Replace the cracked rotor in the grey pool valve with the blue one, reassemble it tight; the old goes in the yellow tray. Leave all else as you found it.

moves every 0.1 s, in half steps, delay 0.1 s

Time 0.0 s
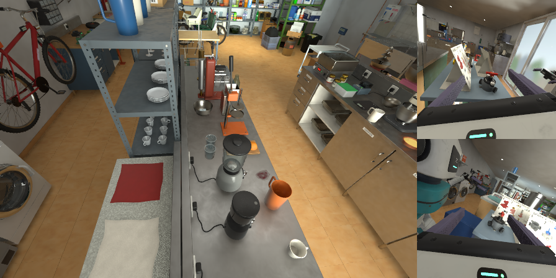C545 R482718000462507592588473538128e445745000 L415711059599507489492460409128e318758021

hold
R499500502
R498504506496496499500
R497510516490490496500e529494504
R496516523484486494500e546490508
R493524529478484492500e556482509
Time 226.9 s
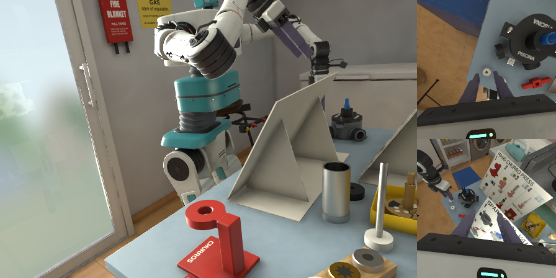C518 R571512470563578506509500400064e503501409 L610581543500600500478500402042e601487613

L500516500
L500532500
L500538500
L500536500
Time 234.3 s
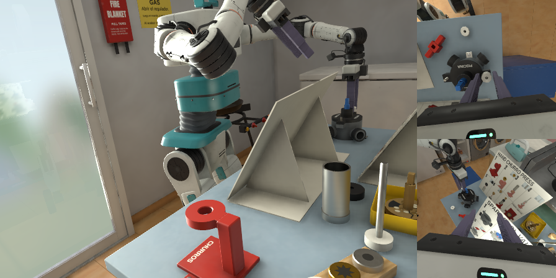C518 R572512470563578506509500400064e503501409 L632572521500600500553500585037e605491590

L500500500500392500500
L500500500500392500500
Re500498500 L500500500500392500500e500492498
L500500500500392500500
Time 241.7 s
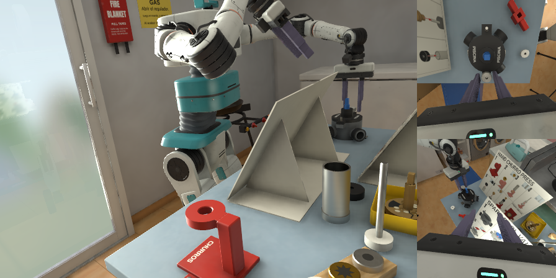C518 R572512470563578506509500400064e503501409 L632573521500600500411500545037e605489589

L500500500500392500500
L500500500500394500500
L500500500500394498500
L500500500500392498500e500488498
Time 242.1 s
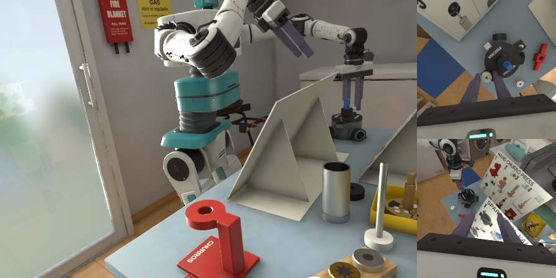C518 R572512470563578506509500400064e503501409 L632572521500600500406500465037e605489589

L500500500500392500500
L500500500500392500500
L500502500500392500500
L500500500500392500500
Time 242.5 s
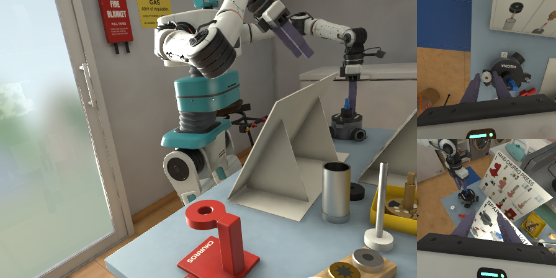C518 R572512470563578506509500400064e503501409 L632573521500600500463500407037e604487589

L498500500500392500500
L500500500500392500500
L500500500500392500500
L500500500500392500500e499488496
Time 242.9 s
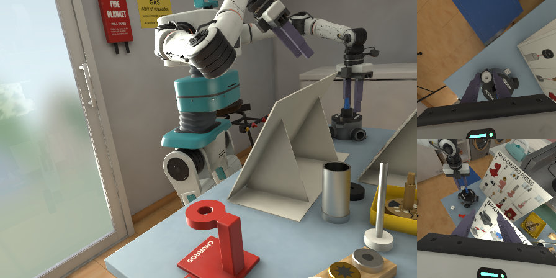C518 R572512470563578505509500400064e503501409 L632573521500600500544500410037e604487589

L500500500500394500500
L500498500500394500500
L500500500500396500485
L500500500500414500500
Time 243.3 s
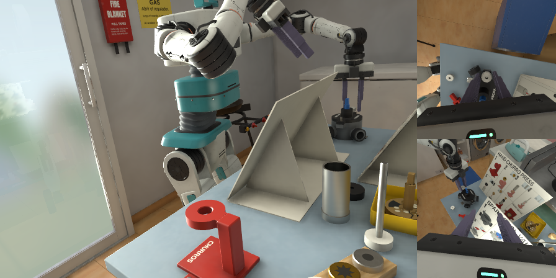C518 R572512470563578505509500400064e502501409 L632572521500600500596500471037e604485588

L500500500500440500500
L500500500500468500500
hold
hold
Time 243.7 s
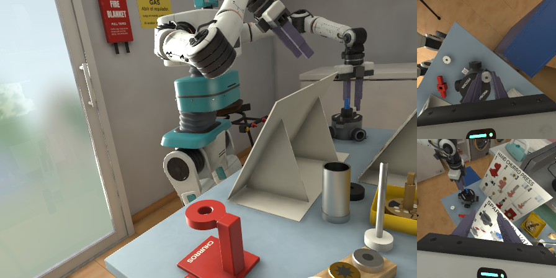C518 R572512470563578505509500400064e502501409 L632572521500600500600500509028e604484588

hold
hold
L500500500500522500500
L500500500500550500500
L500500500500576500500
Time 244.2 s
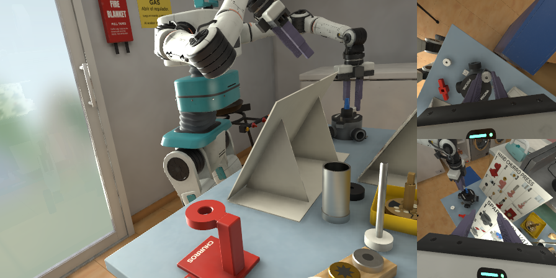C518 R572512470563578505509500400064e502501409 L632572521500600500600500497028e604485588

L500500500500598500500
L500500500500606500500
L500500500500608500500
L500500500500608500500e500502500
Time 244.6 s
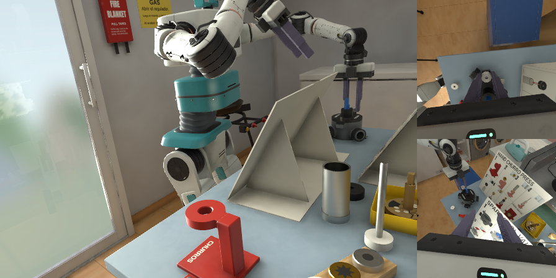C518 R572512470563578505509500400064e502501409 L632573521500600500571500430028e604486589

L500500500500608500500
L500500500500608500500
L500500500500608500500
L500500500500608500500
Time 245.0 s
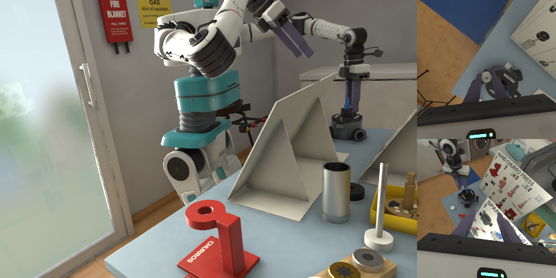C518 R572512470563578505509500400064e502501409 L632573521500600500496500400028e604487589

L500500500500608500500
L500500500500608500500e500496498
L500500500500608500500
L500500500500608500500
